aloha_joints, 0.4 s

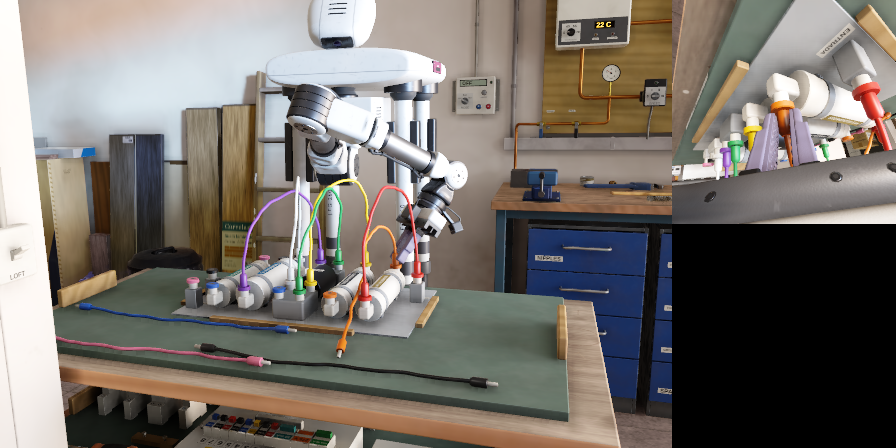R joints -4 115 -103 136 -82 102 -2, 464 219 99, 46 -43 -78, 68 73 1, 13. Torso joints 670. Base. Camera 1785 527 429, -93 -32 -18, -32 95 -2
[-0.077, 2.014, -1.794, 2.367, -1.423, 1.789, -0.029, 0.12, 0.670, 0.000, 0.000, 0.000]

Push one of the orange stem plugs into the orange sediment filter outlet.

[-0.076, 2.015, -1.792, 2.367, -1.422, 1.790, -0.030, 0.24, 0.671, 0.000, 0.000, 0.000]
